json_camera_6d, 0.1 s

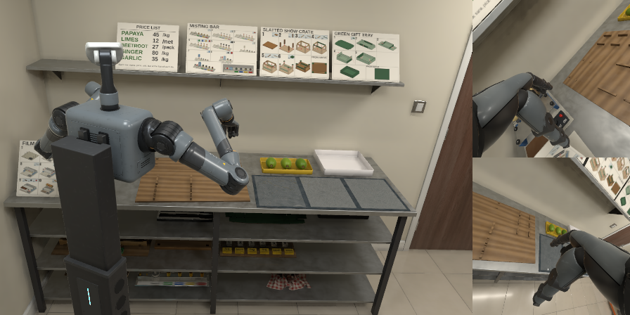R -41 -79 1774, -6 90 43, 40 -38 84, 71, tips 17 -13 122, 29 106 123, 6 44 75, -13 40 67. L -663 -192 2003, -6 90 43, -22 40 -89, 96, tips 17 13 122, 29 -104 124, 6 -107 125, -18 -107 121. Base. Camera 1131, 6 -90 -43
{"right": {"position": [-0.041, -0.079, 1.774], "rotation": [-0.916, -0.221, 0.335, 0.397, -0.375, 0.838], "gripper": 0.071, "thumb": [0.017, -0.013, 0.122], "index": [0.029, 0.106, 0.123], "middle": [0.006, 0.044, 0.075], "ring": [-0.013, 0.040, 0.067]}, "left": {"position": [-0.663, -0.192, 2.003], "rotation": [0.974, 0.147, -0.171, -0.217, 0.404, -0.889], "gripper": 0.096, "thumb": [0.017, 0.013, 0.122], "index": [0.029, -0.104, 0.124], "middle": [0.006, -0.107, 0.125], "ring": [-0.018, -0.107, 0.121]}, "base": [0.000, 0.000, 0.000]}

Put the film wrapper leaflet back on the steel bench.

{"done": true}
